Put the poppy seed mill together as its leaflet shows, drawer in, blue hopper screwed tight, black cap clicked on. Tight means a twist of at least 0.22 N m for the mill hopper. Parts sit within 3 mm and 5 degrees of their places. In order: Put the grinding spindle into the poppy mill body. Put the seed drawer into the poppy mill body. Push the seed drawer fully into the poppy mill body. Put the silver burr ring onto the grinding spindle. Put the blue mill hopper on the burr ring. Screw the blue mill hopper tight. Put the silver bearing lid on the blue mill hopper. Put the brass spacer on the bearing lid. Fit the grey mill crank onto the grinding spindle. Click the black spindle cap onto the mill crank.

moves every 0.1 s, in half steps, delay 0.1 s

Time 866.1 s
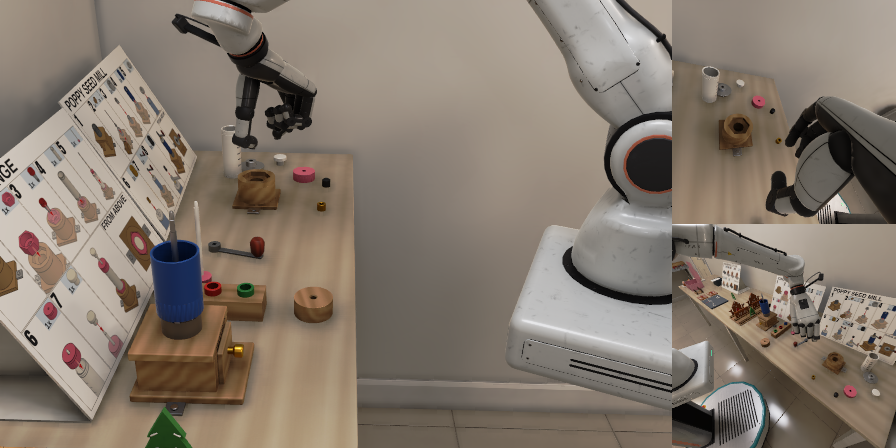C527 R469608546490599502558504581028t523532657i523600657m509562605r486557594l470555585e550506476

R493534624510452505500
R492536623508452506500
R487536624508454506500
R486536622508458506500
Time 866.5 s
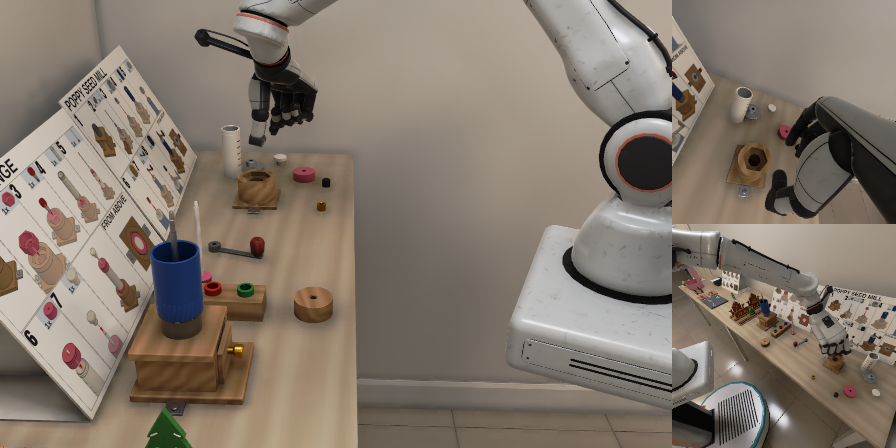C527 R468616573487599502525501597027t524533655i523601656m509562605r486557594l470555585e551508486

R482538621508460506500
R479540621507462507500
R475540616507468507500
R473540610505472506500
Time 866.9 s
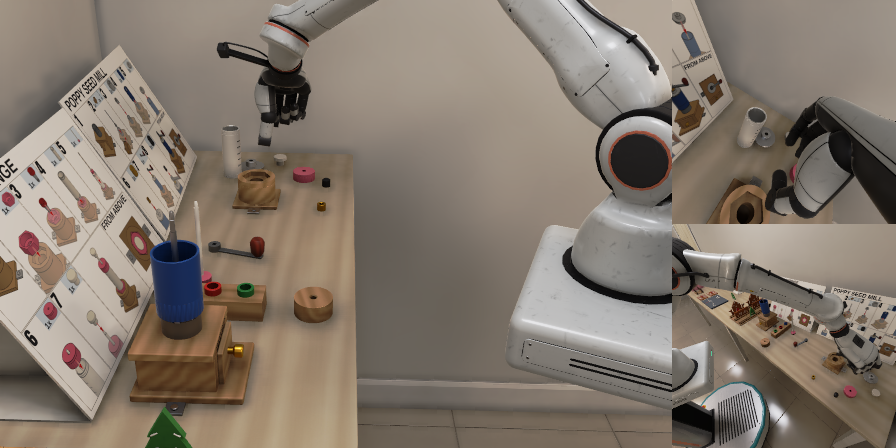C527 R463625599485599500495499600027t524533655i523601656m509562605r486557594l470555585e550518500

R472540589505478506500
R475538571505484506500
R481532544505488506500
R490524525
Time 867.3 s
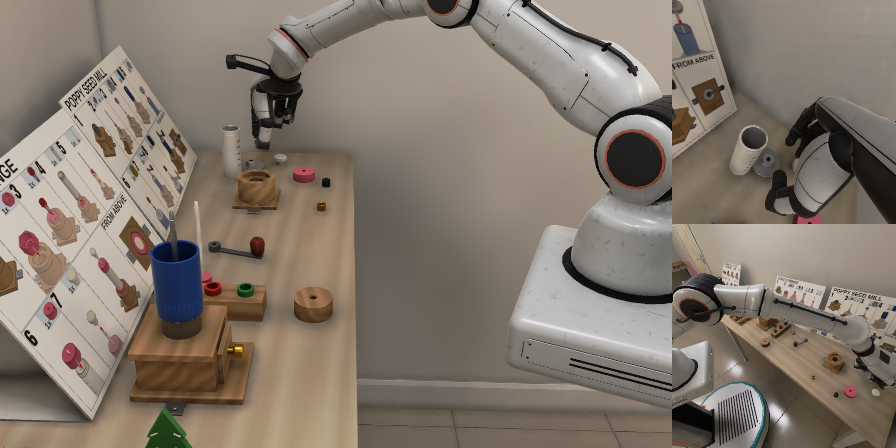C527 R458634616484599498479498598027t524533655i523601656m509562605r486557594l470555585e547536514

R495512510504498504500
hold
hold
hold
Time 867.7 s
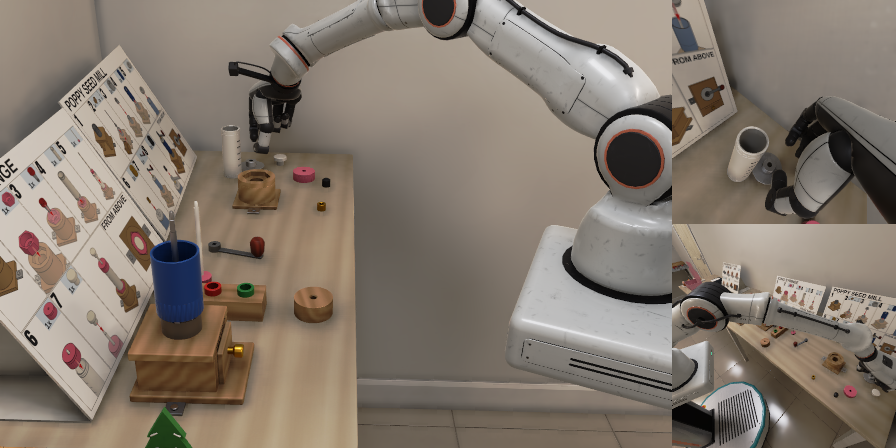C527 R457637619482598499477496597027t524533655i523601656m509562605r486557594l470555585e547540516

hold
R500498497
R499496496
R497496494
hold
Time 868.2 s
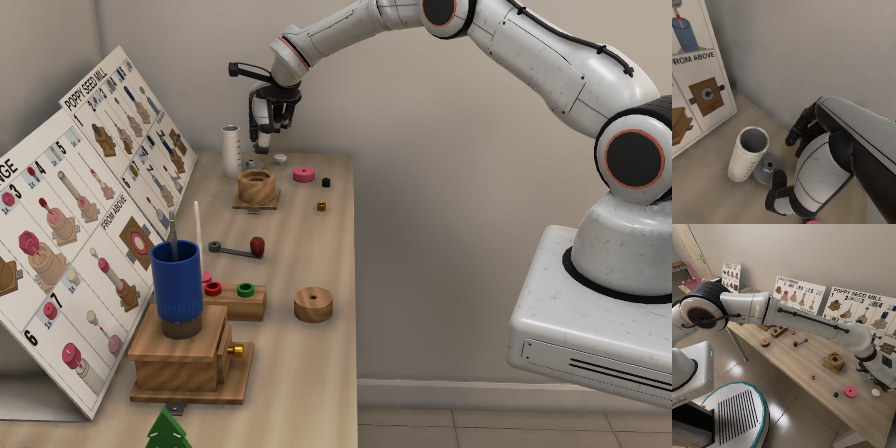C527 R456637618482598500477496597027t524533655i523601656m509562605r486557594l470555585e547540516

hold
R499500499t500502500i500499500
R495512497t500506500i500495500
R489526494
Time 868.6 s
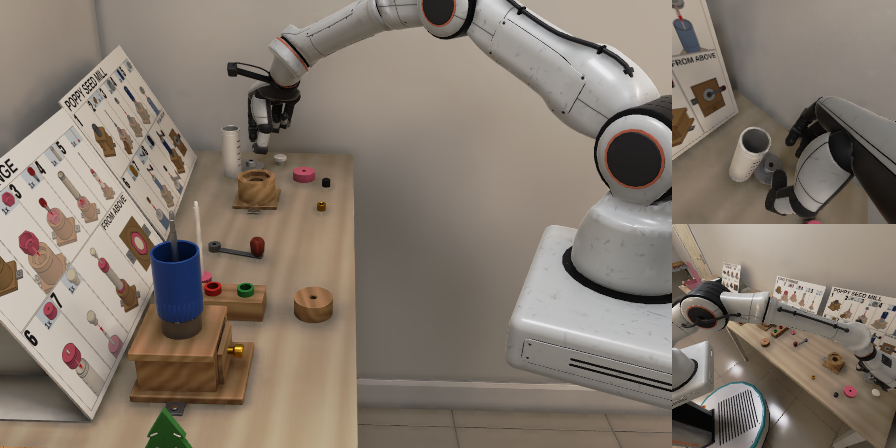C527 R456637618482598500477496597027t524533655i523601656m509562605r486557594l470555585e546540516

R490538495t500501500i500499500
R495540497501500499500t500503499i500498499m500500499r500500499l500500499
R499534499t500499500i500498500m500500501r500500501l500501500
R500524497500500500500t500500499i500497499m501500500r500500499l500500499
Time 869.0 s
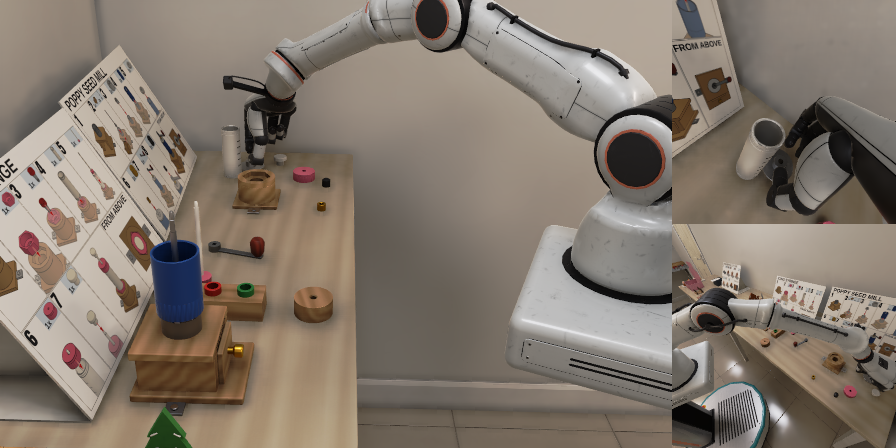C527 R454644618482598500477496597021t524538654i524597656m509562605r486557594l470555585e544546516

R501510499t501504499i501494498m500500496r500501497l500500497
R503500500t500501500i500499500m500500499r500500499l500499500
Rt500503500i500497500m500500498r500500499l501500499
Rt500498501i500503501m500500503r500500502l501500502
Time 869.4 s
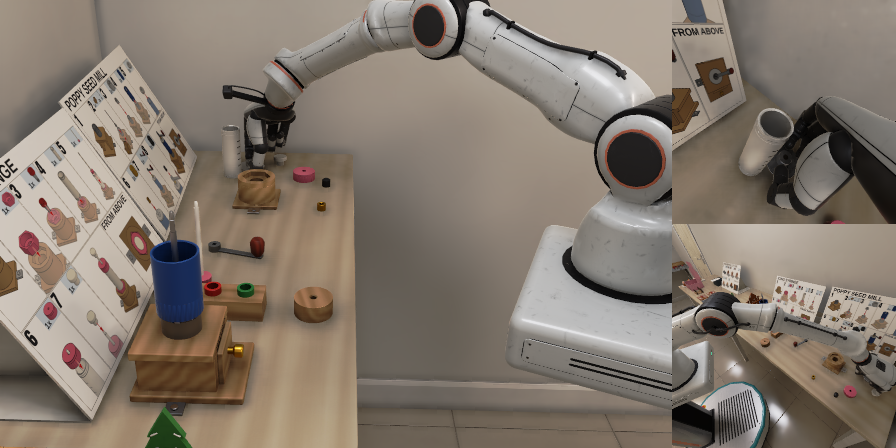C527 R454648618482598500477496597015t524540654i525592655m509562602r486557592l469555583e544548517

Rt500500501i500498501
Rt500503501i500496501
Rt500504500
Rt500504501i500495500
